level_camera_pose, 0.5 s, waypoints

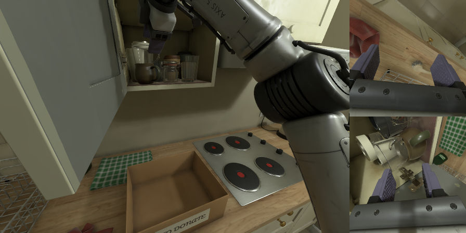R -68 -73 416, -37 62 70, 29 79 -55, 50. L -427 417 -6, 0 100 0, -75 0 -66, 94. Base. Head -41 23. Camera 1486, 0 39 92, 100 0 0
R483482354463562570529579445050 L393604248500600500425500434094 B500500500 E500500

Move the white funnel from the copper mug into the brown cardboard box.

R483473354463562569529579445050 L393595248
